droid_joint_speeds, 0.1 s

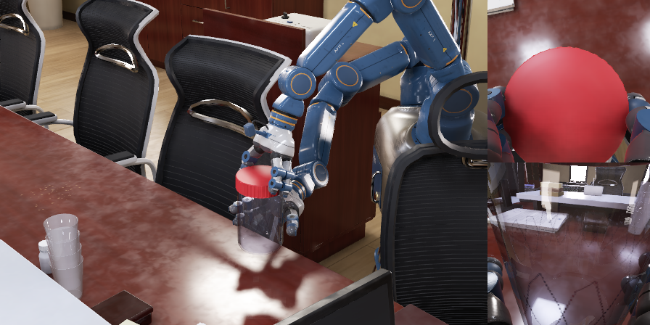R joints -31 103 30 51 153 32 -119, 496 466 95, 51 85 -11, 86 -51 0, 115, tips 0 -75 114, 15 75 115, -15 66 117. L joints 0 24 -32 101 -22 23 116, 500 465 207, 35 28 -89, 62 -79 0, 102, tips 0 61 118, 15 -62 117, -15 -65 119. Torso joints 140. Camera 473 1911 873, 4 -92 -40, -100 -4 -2

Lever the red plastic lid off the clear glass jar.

[0.00, 0.00, 0.00, 0.00, 0.00, 0.00, 0.00, 0.00, 0.000, 0.000, 0.000, 0.000, -0.011, -0.004, 0.000, -0.020, -0.001, 0.00, 0.00, 0.00, 0.00, 0.00, 0.00, 0.00, 0.24, 0.000, 0.000, 0.000, 0.000, 0.000, 0.000, 0.000, 0.000, 0.000, 0.000]
